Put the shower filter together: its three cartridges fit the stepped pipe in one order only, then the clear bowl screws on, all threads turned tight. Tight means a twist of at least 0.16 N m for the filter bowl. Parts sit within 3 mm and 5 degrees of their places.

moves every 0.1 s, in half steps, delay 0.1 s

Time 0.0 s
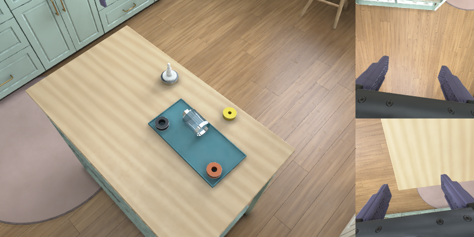C557 R434685512506600495431500427094e368583537 L520703571497600493438503578094e516680659

hold
B501498501
B504492504
B509484508
B513477512
B517470515
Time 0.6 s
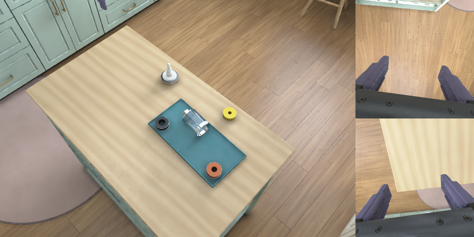C557 R436685505506600495433500426094e368583528 L520703566497600493436503577094e514680654

B521463518
B525457521
B528453524
B530449527
B532446528
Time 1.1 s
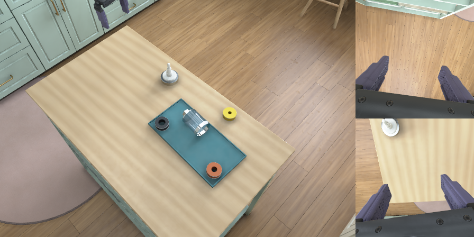C557 R442685476507600495440500420094e372583493 L520703544498600493429503571094e507680631

B533443529
B534442530
B535442530
B534442529
B533444529
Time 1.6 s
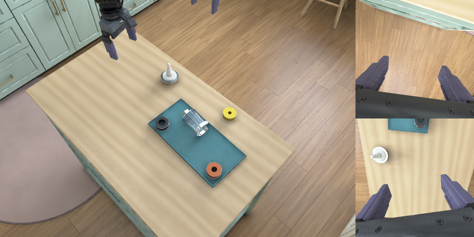C557 R453685438507600496449500414094e383583447 L524703514499600492422504562094e500680599

B531447528
B529450526
B527454523
B524460520
B520466517
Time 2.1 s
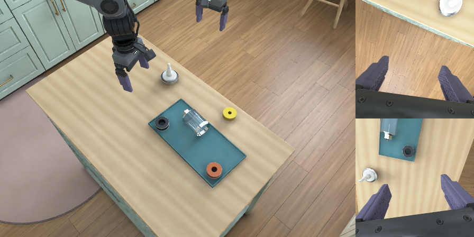C557 R467685407507600497458500409094e395583410 L529703490499600492416504554094e498680573

B516472514
B511479511
B507486507
B503494503
hold
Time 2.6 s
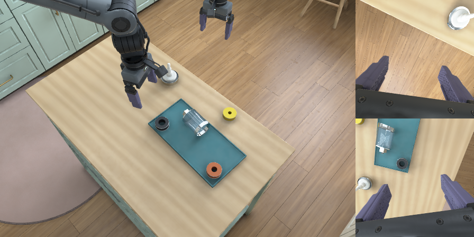C557 R472685396507600497461500408094e401583396 L532703481499600492414503551094e497680563

hold
R502514504498500496481
R503530507495500490500
R505554515492500483500
R508574522490502475500
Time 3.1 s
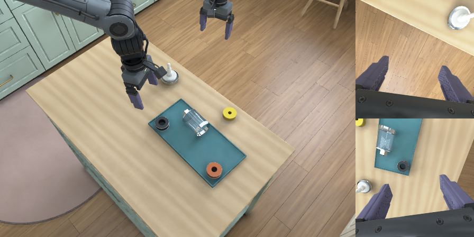C557 R473692398515599493461500408076e400583397 L532703482499600492414503551094e497680563

R511588526488502471500
R511594526486502467500
R510596528486502467500
R507592526486502467500
R507594526486502467500
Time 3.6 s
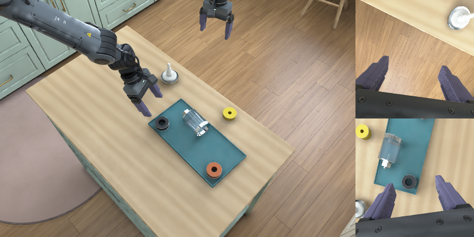C557 R476718406542589481459500409075e400598395 L532703482499600492414503551094e497680563

R507594526486502467500
R507588526485502469500
R504580524485502471500
R502558518488500478500
R502536511493500486500
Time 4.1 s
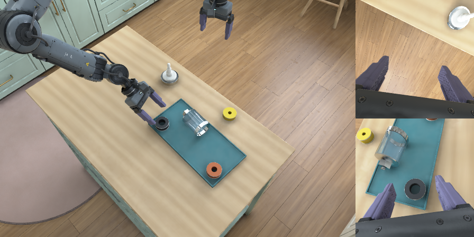C557 R477740412563572471458500409075e398629402 L532703482499600493414503551094e497680563

R502518504
R502504501499500497500
hold
hold
hold
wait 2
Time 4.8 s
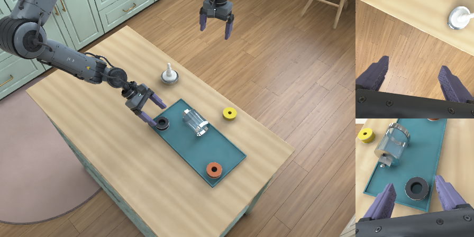C557 R478742412565569470458500409075e398633404 L532703482499600492414503551094e497680563

R501502498
hold
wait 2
R510508495
R520520491
R520534491
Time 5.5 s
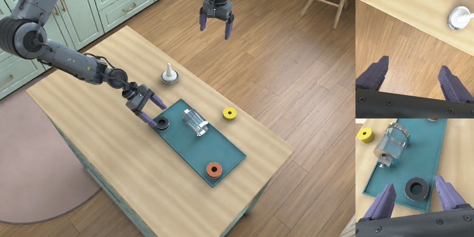C557 R479743411565569470458500409075e399635404 L531703482499600492414503551094e497680563

R513546494
R508540498
R502528501
R500514500
R498504499
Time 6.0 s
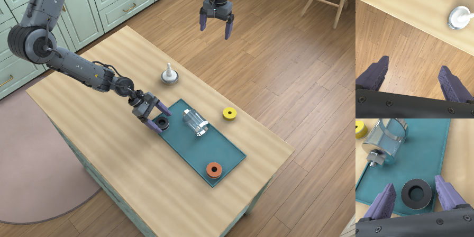C557 R482753410565569470458500409075e401643408 L532703482500600493414503551094e497680563

hold
R499500502500502500463
hold
hold
hold
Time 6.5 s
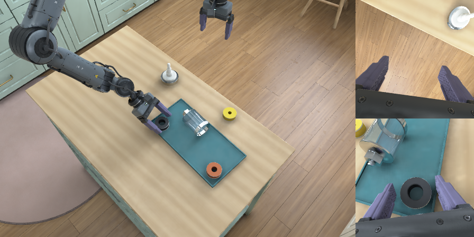C557 R482753411565569469457500410075e400643408 L532703482499600492414503551094e497680563

hold
hold
hold
hold
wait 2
R500484500
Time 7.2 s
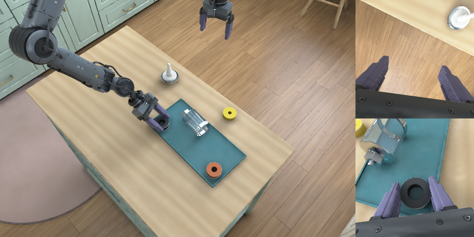C557 R482753411565569469457500410052e400643408 L532703482499600492414503551094e497680563

R501466503500498500500
R502442516500496500500
R504422531500492500500
R506416549500490500500
R509420568500486500500
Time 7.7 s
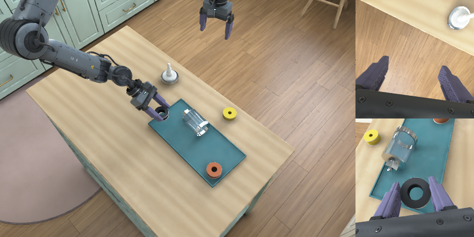C557 R483736417566570473462500408052e398631403 L532703482499600492414503551094e497680563

R509428582500484500500
R509438589501484498500
R511456597501484498500
R513472606498482499500
R512488610498484499500
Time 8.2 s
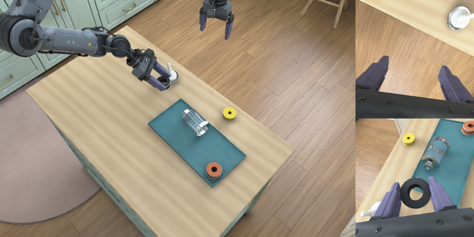C557 R485721443570569483477500403052e397633404 L532703482499600492414503551094e497680563

R512500610500484500500
R511512605500484500500
R510520592501486498500e507566545
R507522566501490498500
R504518538500494500500
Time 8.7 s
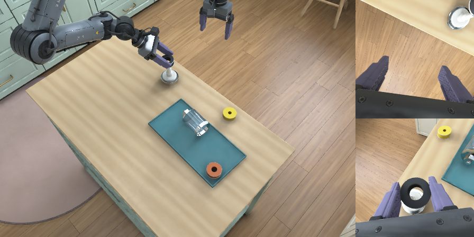C557 R488724469572569493490500400052e397651416 L532703482499600493414503551094e497680563

R501510517
hold
hold
hold
hold
R500510500
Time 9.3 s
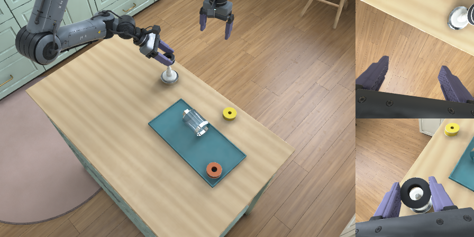C557 R489726471572569493491500400052e397653418 L532703482499600492414503551094e497680563

R500524500
R500538500
R500548500
R500554500
R497554501
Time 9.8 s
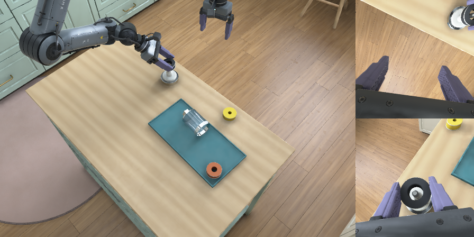C557 R489737471572569493491500400052e398657421 L532703482499600493414503551094e497680563

R498546499
R500540500
R500530500
R500522500
R500512500
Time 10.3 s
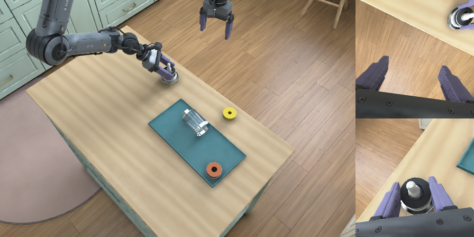C557 R488747471572569493491500400052e400660424 L532703482499600493414503551094e497680563

hold
hold
R500500500
hold
hold
hold
R500500500500500500523
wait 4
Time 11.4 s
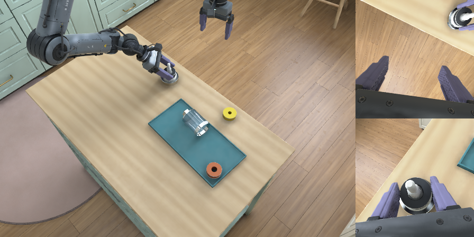C557 R489747471572569493491500400072e400660424 L532703482499600492414503551094e497680563

hold
R497496501
R490486501
R478470500
R465446499
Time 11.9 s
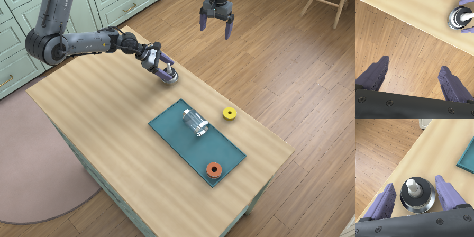C557 R486744471572569493491500400075e398658423 L532703482499600492414503551094e497680563

R465426492
R484416473498504499500
R508424451499508497500
R528450427499508497500
R539476411499508497500
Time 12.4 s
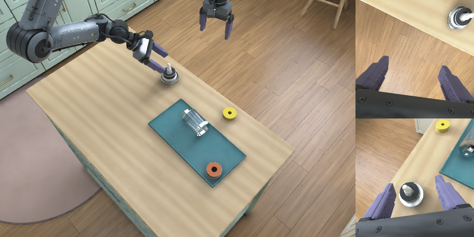C557 R484725461572569490487500401075e395645412 L531703482499600492414503551094e497680563

R543492404499508497500
R542498401499508497500
R540498402499508497500
R540498402499508497500
R541500403499508497500
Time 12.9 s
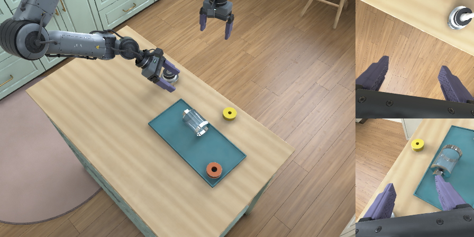C557 R496723434573566484479499402075e400632402 L532703482500600492414503551094e497680563

R541500403499508497500
R539500403499506497500
R539498403499506497500
R539498403498508499500
R540500405498508499500
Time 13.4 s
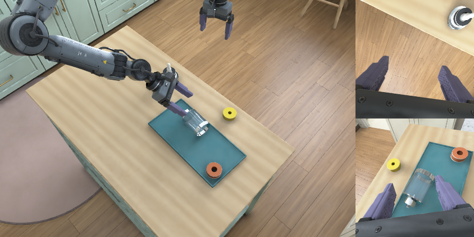C557 R507723407573564478472499404075e404627399 L532703482500600492414503551094e497680563

R540500405499508497500
R540500405499508497500
R539506403499508497500
R536518407499508497500
R536536411499508497500
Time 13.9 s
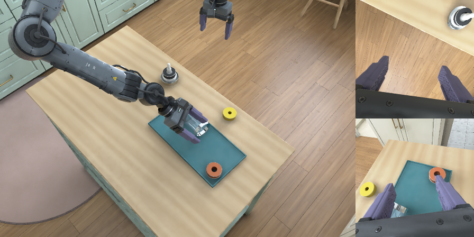C557 R518725380573562472465500406075e409632399 L532703482500600492414503551094e497680563

R533552424498508499500
R526562438498508499500
R518560454499508497500
R510546473
R507528485498504499500
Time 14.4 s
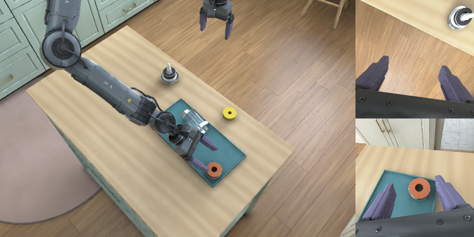C557 R524740364573561468459501409075e421646404 L532703482500600493414503551094e497680563

R502512494
hold
R498500499
hold
R504504498
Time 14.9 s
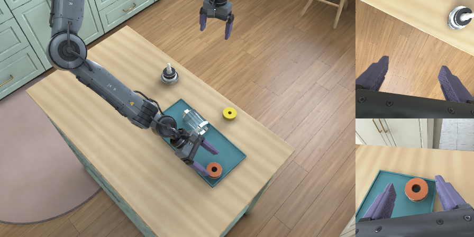C557 R525742363572560466458500409075e422648405 L532703482499600492414503551094e497680563

R513510494
R522522492
R522538492
R515546495
R507538500
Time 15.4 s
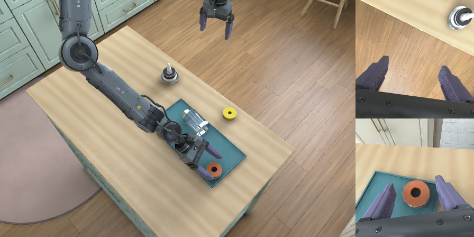C557 R529749361573560467458500409075e430654409 L532703482500600493414503551094e497680563

R500526500
hold
hold
R501500498499500502463
hold
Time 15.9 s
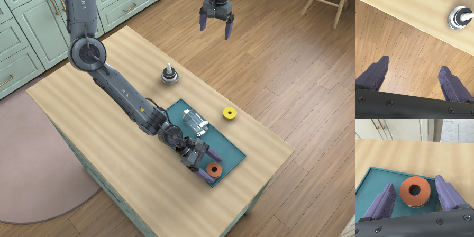C557 R529753361572560466458499409075e432656411 L532703482499600492414503551094e497680563

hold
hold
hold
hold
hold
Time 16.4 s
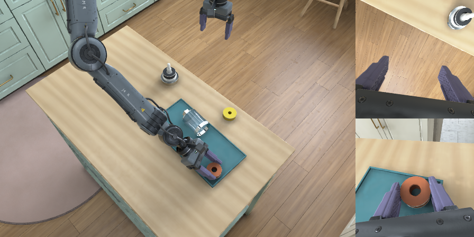C557 R529753361572561466458499409052e433656411 L532703482499600492414503551094e497680563

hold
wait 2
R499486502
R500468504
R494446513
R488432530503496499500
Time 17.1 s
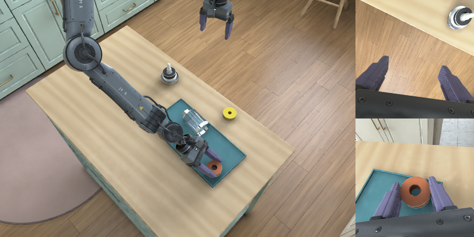C557 R529746363572560466458499409052e427652407 L532703482499600492414503551094e497680563

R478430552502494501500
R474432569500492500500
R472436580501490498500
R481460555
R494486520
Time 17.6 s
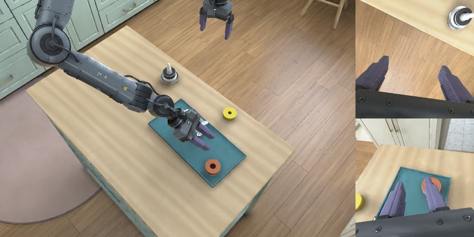C557 R522729379574561471464500407038e413638400 L531703482499600492414503551094e497680563

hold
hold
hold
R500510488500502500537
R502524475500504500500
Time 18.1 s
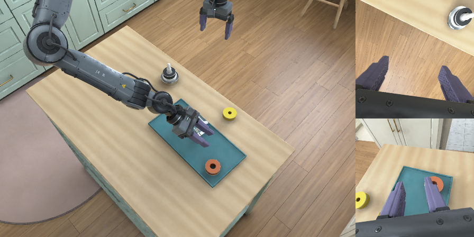C557 R523730378574561471463500407038e413638401 L531703482499600492414503551094e497680563

R504542457500506500500
R504554446500508500500
R504546453500508500500
R503530469
R500514486
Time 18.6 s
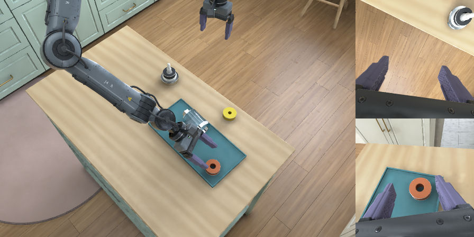C557 R524741367572561467458500409075e420647404 L532703482500600493414503551094e497680563

R499504494499502502500
hold
hold
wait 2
R499500502
hold
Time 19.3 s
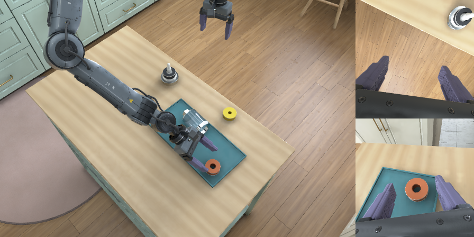C557 R524741366572561466457500410075e420647405 L532703482499600492414503551094e497680563

hold
hold
R510508495
R520518491
R523534494501500498500
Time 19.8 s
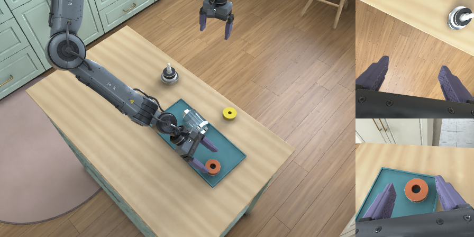C557 R526743365572561466457500409075e423649406 L531703482499600492414503551094e497680563

R519546493
R509542497
R503530499
R498514499
hold
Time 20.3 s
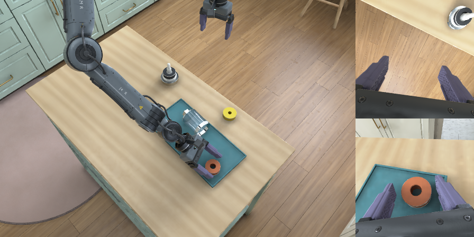C557 R528752365572561466457500409075e430656410 L532703482500600493414503551094e497680563

R500500500
R500500500500500500463
hold
hold
hold
hold
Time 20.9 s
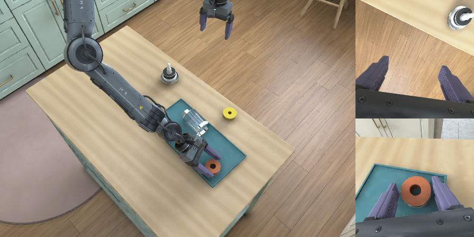C557 R528752364572561466457500410052e430656410 L532703482499600492414503551094e497680563

hold
hold
hold
R500488500
R501470503
R494450513500498500500
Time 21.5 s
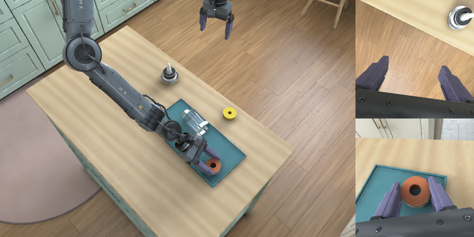C557 R528749365572561466457500410051e428654409 L532703482499600492414503551094e497680563

R489434528500496500500
R480430549500494500500
R477432566500492500500
R473436575500490500500
R471440579500490500500
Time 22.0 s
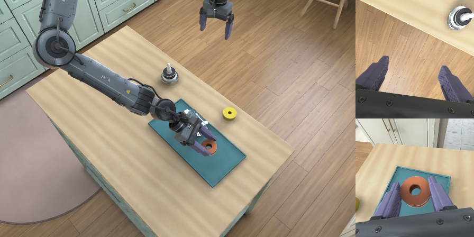C557 R523731380574561470463500407051e413639401 L532703482499600492414503551094e497680563

R468450582501490498500
R468460586501490498500
R466472593500490500500
R465480594498492499500
R465490594498492499500
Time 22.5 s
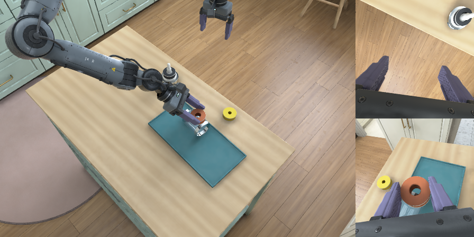C557 R513720404576561477471500404051e405630399 L532703482499600492414503551094e497680563

R464498596500492500500
R464500596501492498500
R464500596501490498500
R464500596500490500500
R464500596500492500500
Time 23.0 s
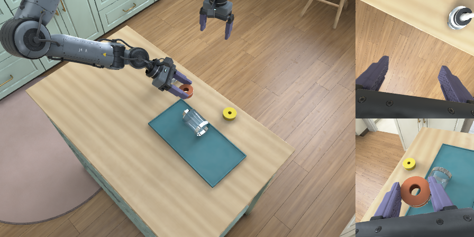C557 R503720431578561484479500402051e401634403 L532703482499600492414503551094e497680563

R464502596500492500500
R463502598500492500500
R463502595500492500500
R464504593500492500500
R467512588500492500500
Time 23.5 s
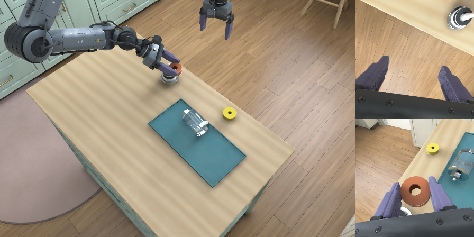C557 R493720458579561490487500401051e396645412 L532703482499600493414503551094e497680563

R471520579500492500500
R479522555501494498500
R487518532
R496510514500498500500
hold
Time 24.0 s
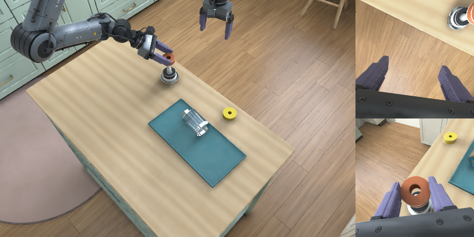C557 R488725471579560493491500400051e393653420 L532703482499600493414503551094e497680563

hold
hold
R498510499
R498524499
R500538500
R500548500
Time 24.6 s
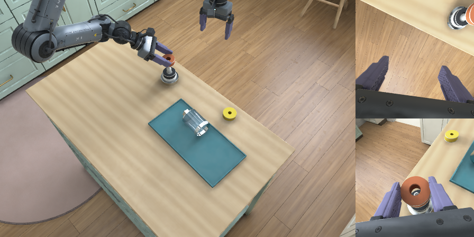C557 R487729471579560493492500400051e394655422 L532703482499600492414503551094e497680563

R500548500e512518510
R500540500
R500530500
R498524499
R500512500
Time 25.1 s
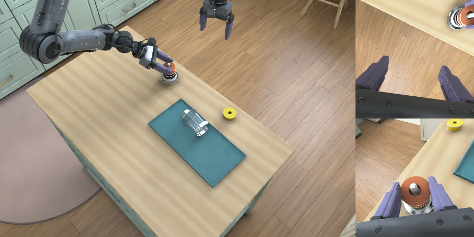C557 R487740471579561493492500400051e396659424 L532703482499600493414503551094e497680563

hold
hold
R501500498500500500524
hold
hold
hold
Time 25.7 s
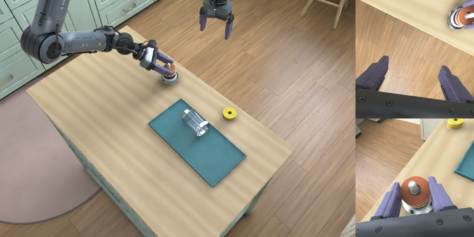C557 R488741471579561494492500400062e396659424 L532703482499600492414503551094e497680563

hold
hold
R494494501
R484484502
R471466500
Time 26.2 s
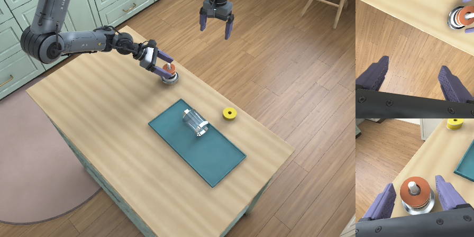C557 R487740471579561493492500400075e395658424 L532703482499600492414503551094e497680563

R460444500
R480436487500504500500
R527446465500510500500
R570464447500512500500
R585484438500512500500
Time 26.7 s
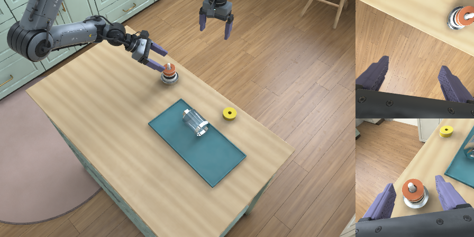C557 R486726466579561490487500401075e394651418 L531703482499600492414503551094e497680563

R586496437499512502500
R588500438501512503500
R588502438502512501500
R586504437500512500500
R585510438499512502500
